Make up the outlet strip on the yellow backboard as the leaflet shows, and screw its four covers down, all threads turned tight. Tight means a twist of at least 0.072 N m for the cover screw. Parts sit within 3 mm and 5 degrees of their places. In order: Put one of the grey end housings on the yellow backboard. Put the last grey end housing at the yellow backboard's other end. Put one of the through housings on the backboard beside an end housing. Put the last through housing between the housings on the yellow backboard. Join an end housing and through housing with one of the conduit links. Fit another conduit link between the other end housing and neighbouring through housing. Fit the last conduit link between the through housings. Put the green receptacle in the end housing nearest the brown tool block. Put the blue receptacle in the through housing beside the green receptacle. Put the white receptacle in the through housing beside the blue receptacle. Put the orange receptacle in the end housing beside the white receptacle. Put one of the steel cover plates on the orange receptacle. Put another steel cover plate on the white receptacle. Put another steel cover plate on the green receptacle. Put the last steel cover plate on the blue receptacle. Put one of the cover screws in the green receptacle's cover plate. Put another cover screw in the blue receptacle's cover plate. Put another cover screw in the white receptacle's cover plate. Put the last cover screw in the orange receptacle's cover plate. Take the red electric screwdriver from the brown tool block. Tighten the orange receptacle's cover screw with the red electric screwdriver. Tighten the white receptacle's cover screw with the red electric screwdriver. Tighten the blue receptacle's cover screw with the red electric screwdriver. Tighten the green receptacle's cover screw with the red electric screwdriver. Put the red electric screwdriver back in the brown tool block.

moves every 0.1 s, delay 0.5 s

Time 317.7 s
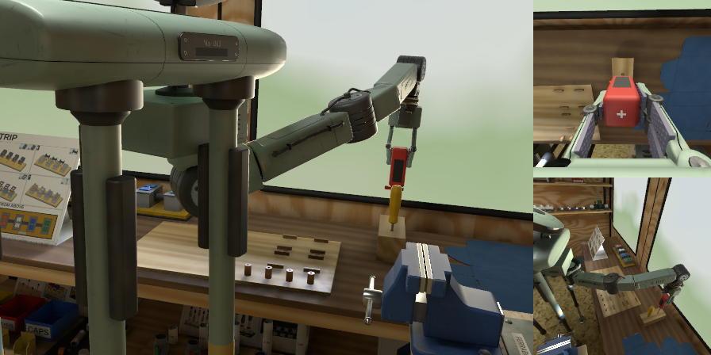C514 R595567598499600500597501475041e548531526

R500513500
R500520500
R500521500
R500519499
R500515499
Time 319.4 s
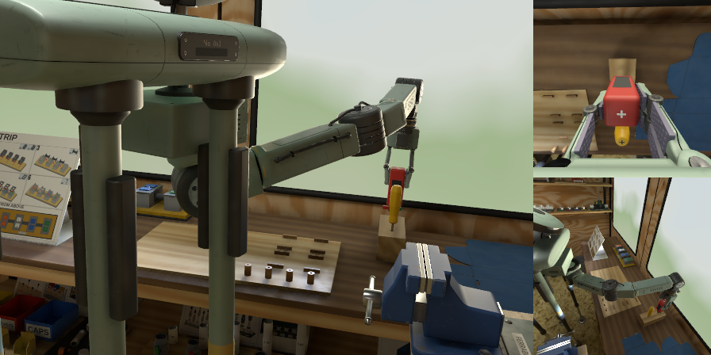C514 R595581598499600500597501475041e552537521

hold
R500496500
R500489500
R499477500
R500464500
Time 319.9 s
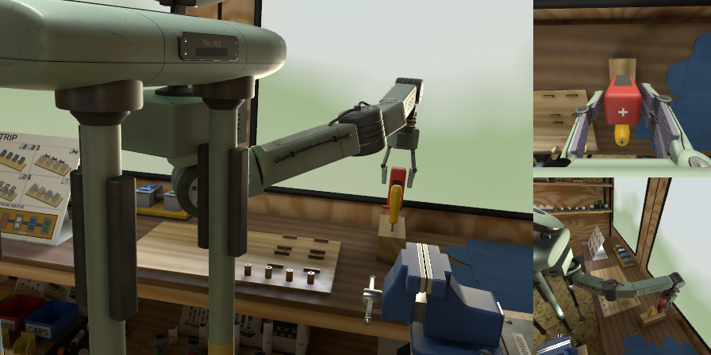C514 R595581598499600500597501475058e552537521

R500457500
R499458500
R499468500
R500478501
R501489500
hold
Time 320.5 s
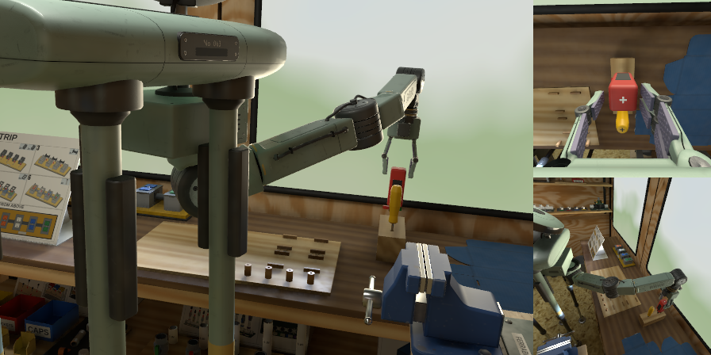C514 R595572598499600500597501475058e549533524

hold
hold
hold
hold
hold
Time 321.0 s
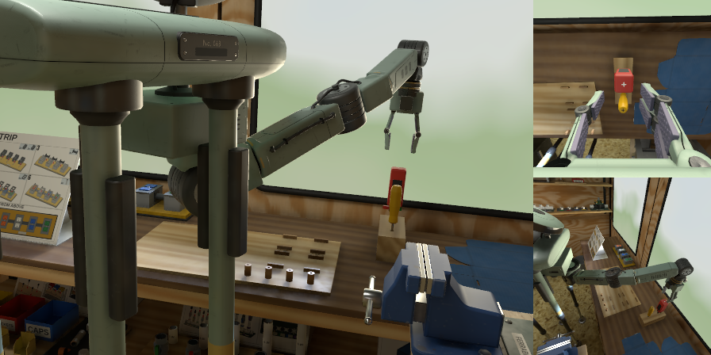C514 R595556598498600500597502475058e542527533

hold
hold
hold
hold
hold
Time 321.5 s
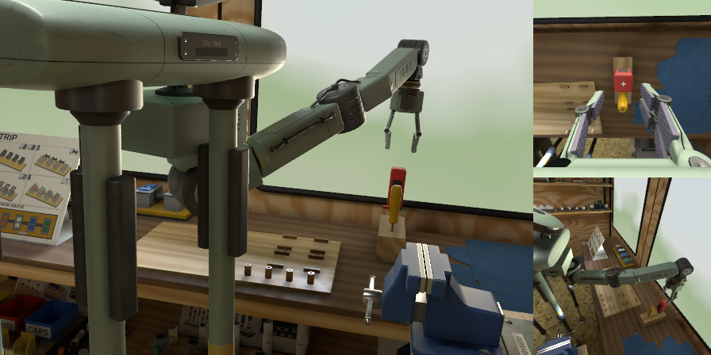C514 R595556598499600500597501475058e542527533

hold
hold
hold
hold
hold
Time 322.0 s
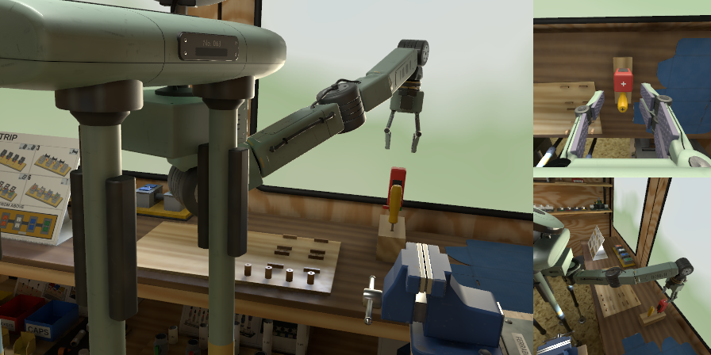C514 R595556598499600500597501475058e542527533

done
